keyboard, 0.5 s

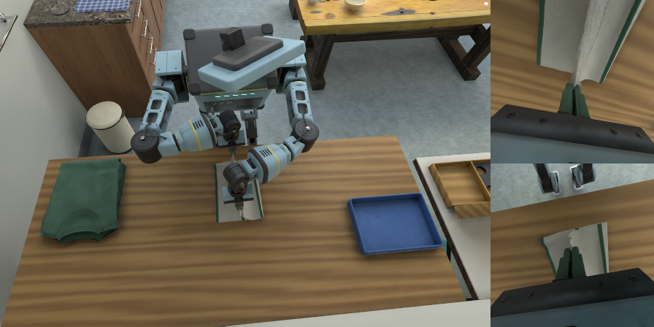R -49 1059 657, 2 100 0, 99 -2 14, 3. L -17 1058 402, 4 99 -14, 99 -2 13, 3. Base. Camera 1172, 1 87 49, 100 -1 0

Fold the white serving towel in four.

R> d43 r36 w8 j1 z2 L> d43 r36 w6 i2 j1 z2
